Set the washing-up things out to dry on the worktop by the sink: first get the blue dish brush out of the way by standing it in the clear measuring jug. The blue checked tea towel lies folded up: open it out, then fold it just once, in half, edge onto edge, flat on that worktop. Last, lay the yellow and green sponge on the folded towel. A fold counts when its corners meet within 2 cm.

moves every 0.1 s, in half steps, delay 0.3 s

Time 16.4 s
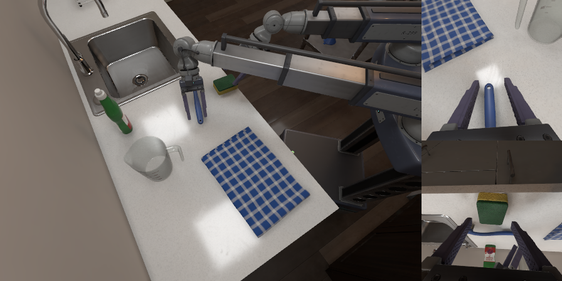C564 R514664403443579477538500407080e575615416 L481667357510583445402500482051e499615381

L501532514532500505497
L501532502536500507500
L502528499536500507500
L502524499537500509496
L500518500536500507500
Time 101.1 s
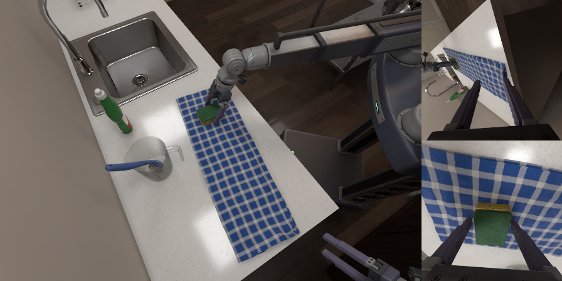C564 R494675365470594487539500408080e538615378 L569656246449564558512572431046e613615233

R505474504490500526500
R506466505488500530500
R510458510485500532500
R516454518485500532500
R530452532486500531500
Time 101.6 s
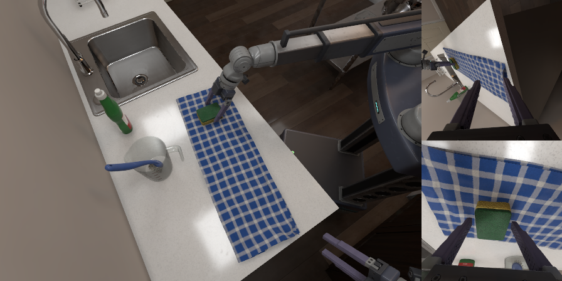C564 R495672365459590483539500408080e545615381 L569656246449564558512572431046e613615233

R544452544488500530500
R552456554490500526500
R551462556490500520500
R544472550492500516500
R536478540494500512500
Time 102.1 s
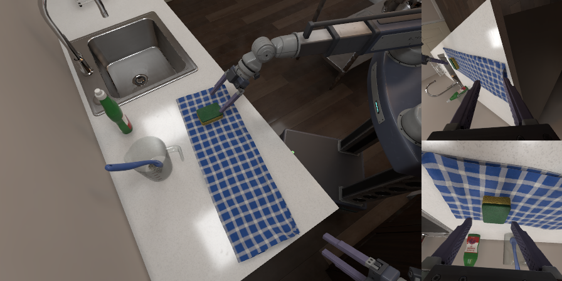C564 R500661370437573473539500408080e565615391 L569656246449564558512572432046e613615233

R525484529
R515490519498500504500
R506496511
R502498503
hold
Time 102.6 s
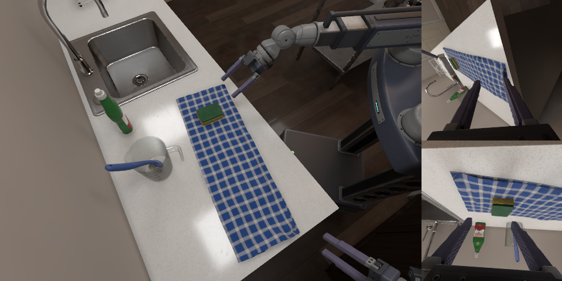C564 R511654381428562469539500408080e581615402 L569655246449564558512572431046e613615233

hold
hold
hold
hold
hold
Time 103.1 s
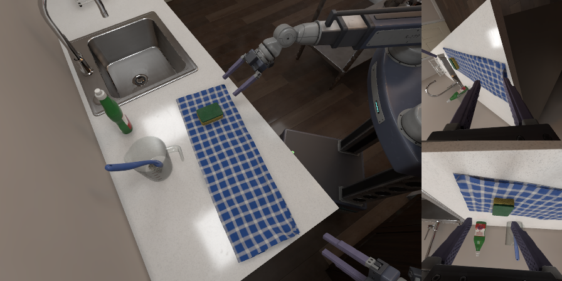C564 R512654382427562469539500408080e582615403 L569655246449564558512572431046e613615233

hold
hold
hold
hold
hold
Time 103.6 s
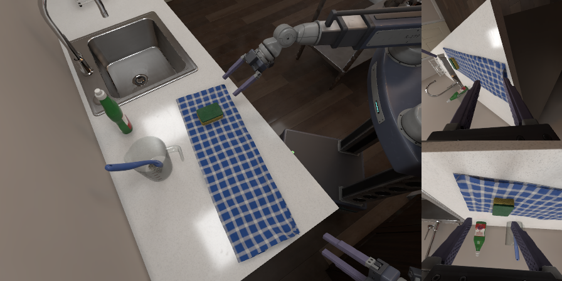C564 R512654382428562469539500408080e582615403 L569655246449564558512572431046e613615233

done
